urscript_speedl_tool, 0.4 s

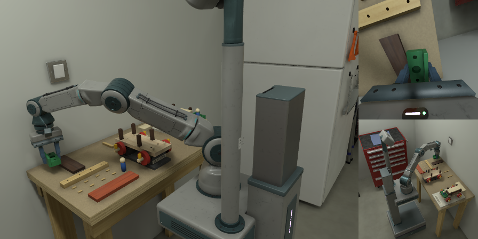R -548 516 1005, 0 100 0, -78 0 -63, 44. Base. Camera 575, -2 35 94, 100 5 0

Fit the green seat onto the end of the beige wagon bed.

speedl(in_tool([0.122, -0.176, -0.108, 0.00, 0.00, 0.67]), a=5)
rq_move(176)
set_base([0.000, 0.000, 0.000])
